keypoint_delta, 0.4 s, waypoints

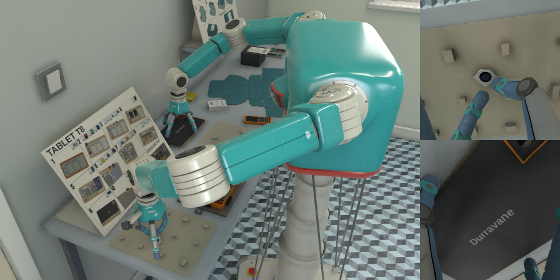R -134 815 1273, -1 100 -1, 89 0 -45, 126, tips 0 -73 123, 96 0 108, 0 72 123, -96 0 109. L -169 798 702, 1 100 0, -97 1 -23, 8, tips 0 11 123, 96 0 108, 0 -11 123, -96 0 108. Base. Camera 837, -1 57 82, 100 1 0

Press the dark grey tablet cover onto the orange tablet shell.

R501501499517500492482500510t500514500i500500500m500487500r500500500 L500500500496500499504500501t500500500i499500501m500500500r499500500
